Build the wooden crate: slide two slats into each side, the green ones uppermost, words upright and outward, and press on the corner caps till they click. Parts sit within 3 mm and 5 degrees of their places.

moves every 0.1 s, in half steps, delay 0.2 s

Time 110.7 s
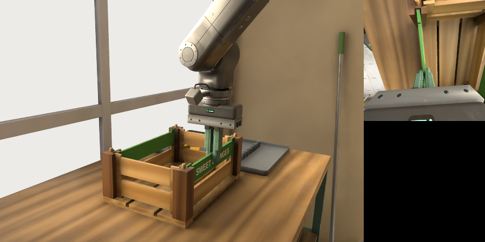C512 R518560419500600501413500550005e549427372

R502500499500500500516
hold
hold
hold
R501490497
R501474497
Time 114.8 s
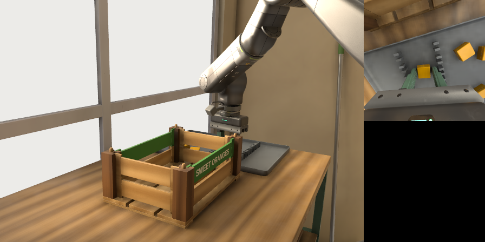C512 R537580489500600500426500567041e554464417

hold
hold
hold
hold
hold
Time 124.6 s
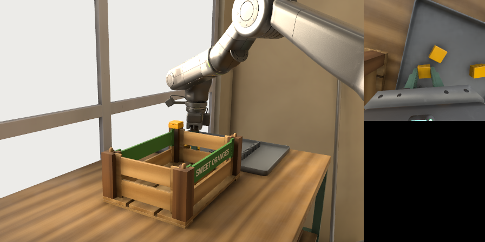C512 R512577497499600500514500599031e542478418

R493408485500502500500
R487402471499504498500
R475408453499506498500
R467422439500508500500
R458442425500510500500
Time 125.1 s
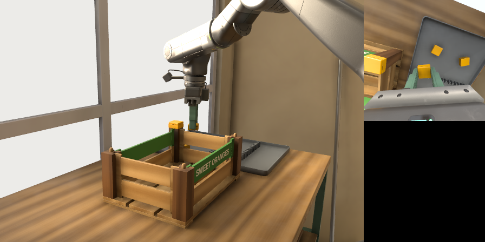C512 R509554491500600500517500599031e543463410

R453458414500512500500
R449476409498512501500
R448486407498512501500
R448494407500512500500
R448494405500512500500
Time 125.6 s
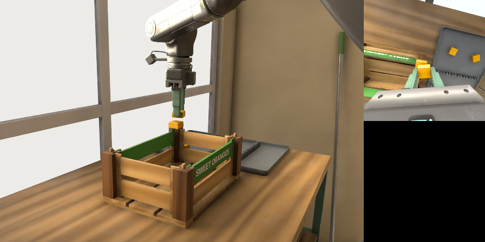C512 R496544469500600500527500596031e539449395

R448496405500512500500
R448496407498512501500
R448496407498510501500
R449494409500510500500
R448494407500512500500
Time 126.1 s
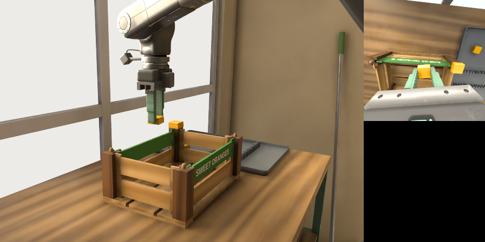C512 R481544444500600500538500593031e534442381

R448494407501512502500
R451496410501512502500
R456498417498510501500
R463506434498508501500
R474514449498506501500
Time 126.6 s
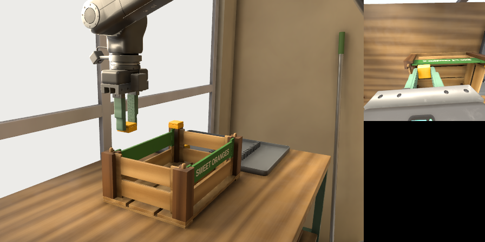C512 R467543420500600500547500588031e529439368

R486518469500504500500
R496516487
hold
R502500499
R502498499
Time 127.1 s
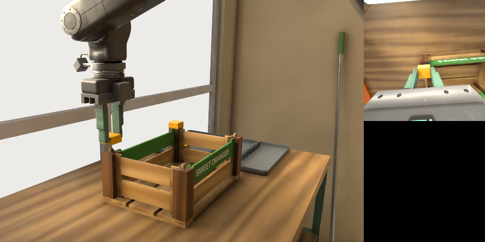C512 R463547413500600500550500587031e526440365

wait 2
R504506499501500502500
R504514501
R503520501499502503500
R502522499
R502522499500500500500
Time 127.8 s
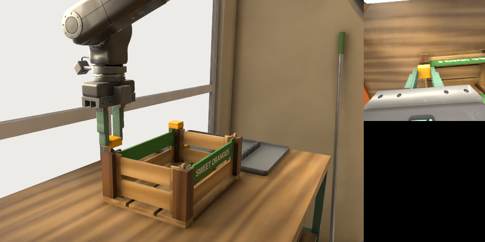C512 R463549413499600500550500587031e525441366

R504522499
R504524499
R504528499
hold
hold
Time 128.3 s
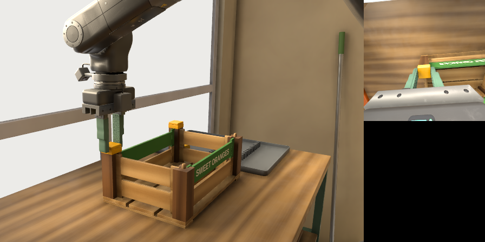C512 R463552413499600500551500586031e524442366

R504518499
R504508499
R504500499
R504494499
R504492499
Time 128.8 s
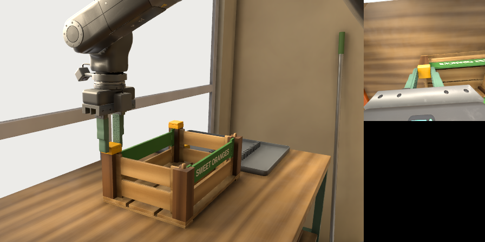C512 R463552413499600500551500586031e525442366

hold
hold
hold
R504496499
R504500499500500500515
hold
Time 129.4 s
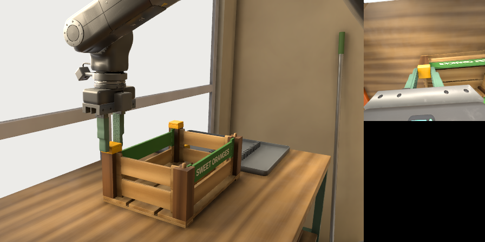C512 R463552413499600500550501586031e525442366

R504498499
hold
hold
hold
R502496499
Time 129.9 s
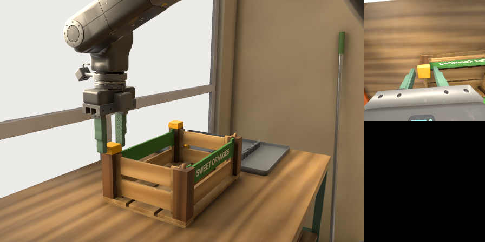C512 R463552413499600500551501586046e525442366

R502486499
R502468499
R506444505
R509426516
R518434538503502501500
R529456560503504503500
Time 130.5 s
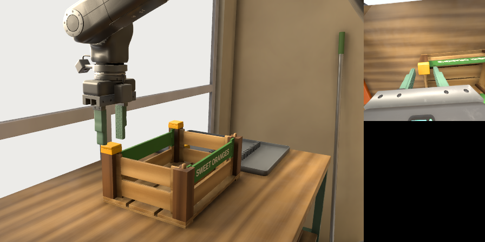C512 R463543414499600500551501586046e529438365

R537486581501504504500
R541508592501506504500
R542522596503506503500
R542522596504506505500
R544522595504504505500
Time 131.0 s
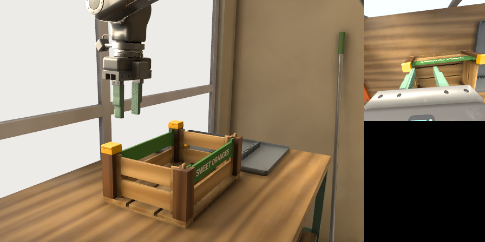C512 R472538434496600501554501584046e533439375

R545522597504504505500
R544524595503506503500
R542524596505506503500
R542524596506504505500
R544522595504504505500
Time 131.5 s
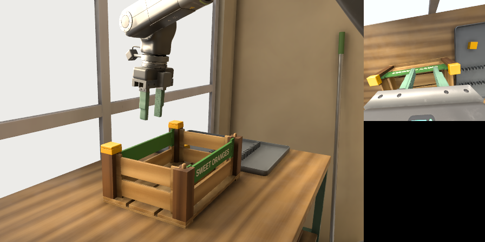C512 R484545462492600505558501581046e536447390

R544522595504506505500
R542524596504506505500
R542524596503506503500
R542526594505504503500
R540532588506504505500
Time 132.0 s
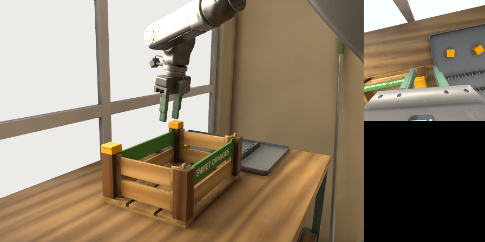C512 R495552488489599508562501578046e540460406

R536538577504504505500
R528542556503504503500
R518544536
R507534517
R502522506
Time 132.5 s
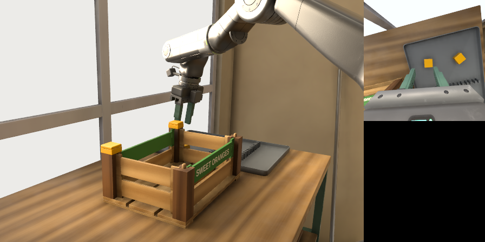C512 R503563507486599511564501577046e543476418

R500508500
hold
hold
hold
R501514497
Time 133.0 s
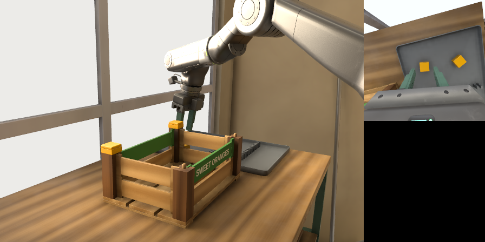C512 R503566508486598511564500577046e543479419

R503532497
R503550497
R501554497
R501546497
R499528498
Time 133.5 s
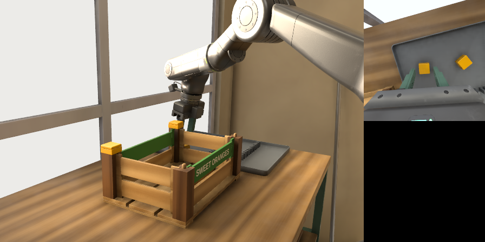C512 R503575507486598511564500577046e542483420

R502510499
hold
hold
R501498497500500500460
R499498498500500500460
R499498498500500500460
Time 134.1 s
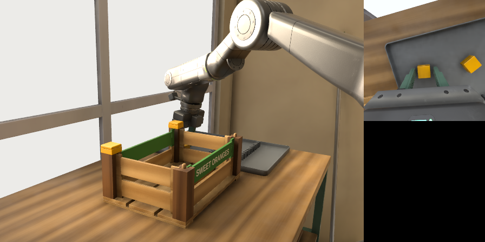C512 R503580507486598511564500577046e541486421

R501498497500500500460
R501498497500500500490
R502498499500500500490
R502498499500500500490
hold
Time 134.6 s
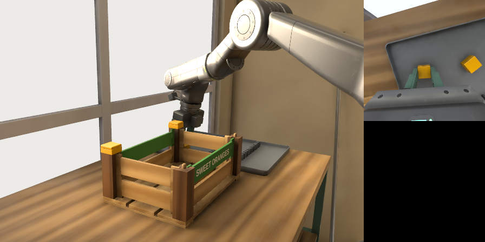C512 R503580507487598511564500577031e541486421

hold
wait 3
R501484497
R501466497
R501438496
R501416491
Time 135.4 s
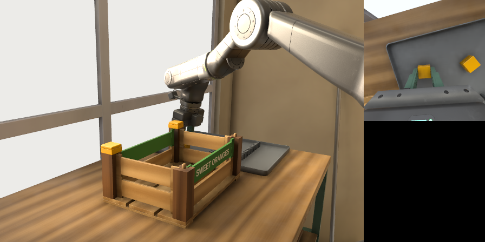C512 R503576507487599511564500577031e542484420

R501400477
R500398460
R500408439500498500500
R500424420500496500500
R501446403500496500500
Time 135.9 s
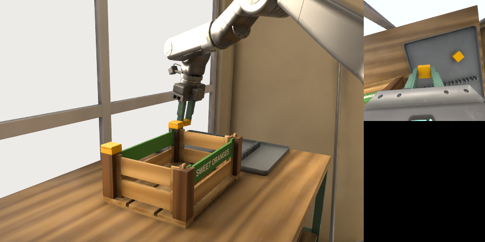C512 R503553499486598511564500577031e544464411

R500466393499496498500
R501482389499494498500
R501490387
R501494387498496501500
R501496387498494501500
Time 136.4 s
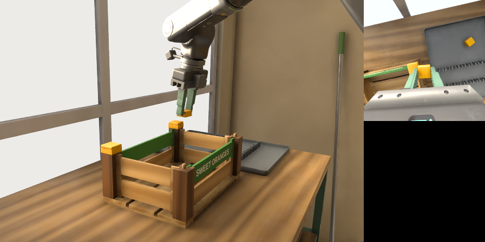C512 R503544471486598511561499579031e547441393

R501496387
R501496387500496500500
R501496387500494500500
R501496387
R500496385498496501500
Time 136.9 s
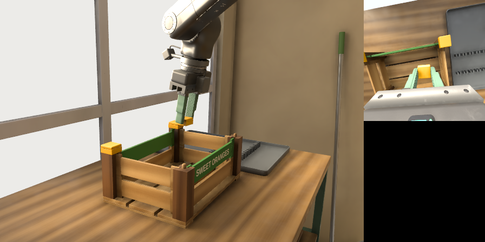C512 R502544441486598510557500582031e551428375

R500496385498494501500
R501494387500494500500
R501494389500494500500
R502496391
R502500397498496501500
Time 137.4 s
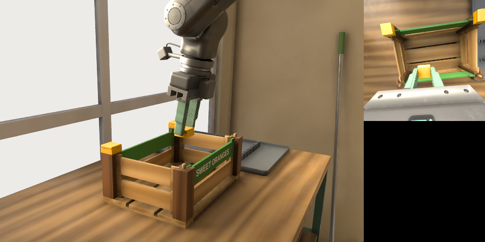C512 R502543411485598510553499585031e555419358

R501506414
R501514435498496501500
R501518462
R502518485
R501510497
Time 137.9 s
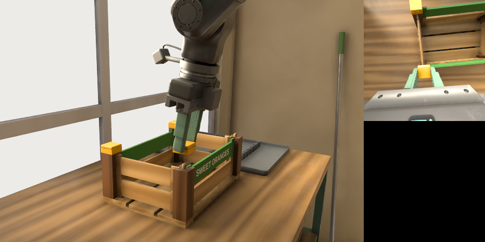C512 R502545391485598509551500586031e557416348

R502504499
hold
hold
R503506501
R503514501
R503522501
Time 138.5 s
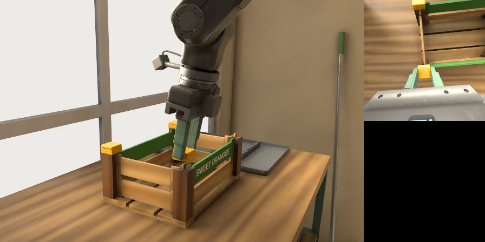C512 R502547390485598509551500586031e555417349

R503524501
R503524501
R500522500
R501524502499500498500
R501528502
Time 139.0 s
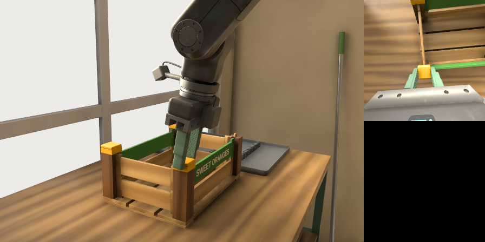C512 R502552391485598509550500586031e552419351

R501530502
hold
R501530502499500498500
hold
R501528502
R503518501
R503508501
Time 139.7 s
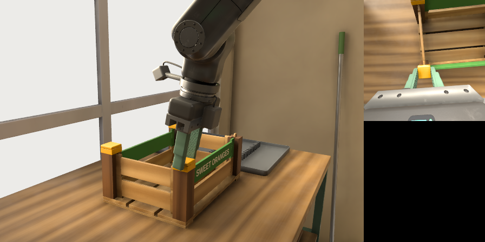C512 R502552391484598509550500586031e551419351

R503500501
R502494499
R502492499
hold
hold
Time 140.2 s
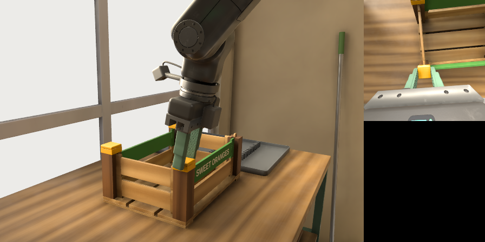C512 R502552391485598509550500586031e552419350

R504496499
hold
R504494499
R502490499
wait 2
R504496499
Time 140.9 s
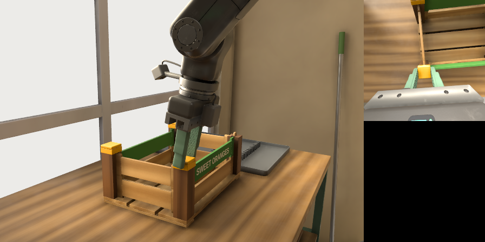C512 R502551391485599508550500586031e553419350

hold
hold
hold
R502500499
R502504499500500500515
hold
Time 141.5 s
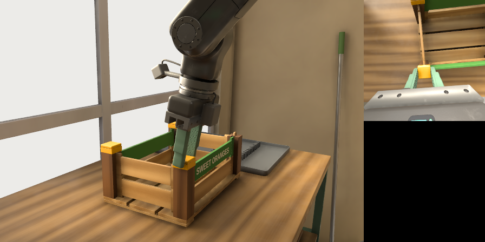C512 R502551391485599508550500586031e552419350

hold
R502500499500500500500
hold
hold
R503496501
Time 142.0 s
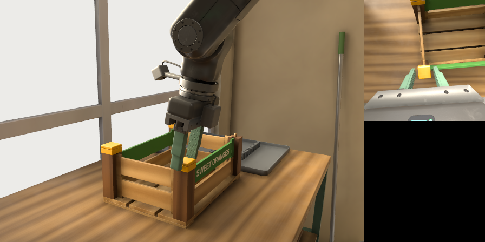C512 R502552391485599508550500586046e552419350

R503484501
R503466501
R505440509500502500500
R505422524501506502500
R508434554503512503500
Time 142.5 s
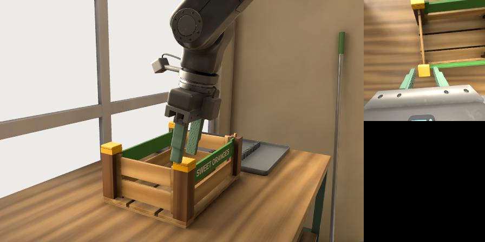C512 R502545392485599508551500586046e557416349

R512462580503518503500
R512494601503522503500
R513512611504524505500
R515522615504526505500
R517522614506526505500
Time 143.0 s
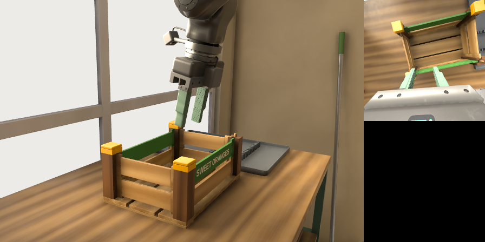C512 R504537413484598513564500577046e560417355

R517524614506526505500
R517524614506526505500
R517522614507524502500
R516522612507524502500
R516522612508526504500
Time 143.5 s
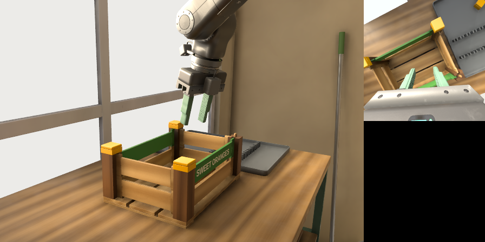C512 R508543444484597521580500559046e554425373

R517522614508526504500
R516522612507524502500
R516522612507524502500
R516522612508526504500
R516522612508526504500
